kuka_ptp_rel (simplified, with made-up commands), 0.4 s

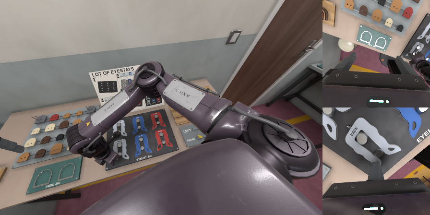R joints 88 -9 -112 87 -68 -1 66, 357 108 21, 0 0 -100, -86 -50 0, 0. L joints -22 131 22 107 -71 34 129, 446 363 272, 0 0 -100, 0 -100 0, 110. Torso joints 797. Base. Head -31 53. Camera 118 -36 632, 51 -32 -80, -52 -85 0

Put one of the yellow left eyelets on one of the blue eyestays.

R: PTP_REL {A1 4.24, A2 11.03, A3 2.09, A4 15.36, A5 -1.78, A6 -1.27, A7 3.34}
R: GRIP(24.0)
L: PTP_REL {A1 -0.06, A2 -0.20, A3 0.05, A4 0.50, A5 0.19, A6 -0.42, A7 0.45}
SET_torso({t1 3.0})
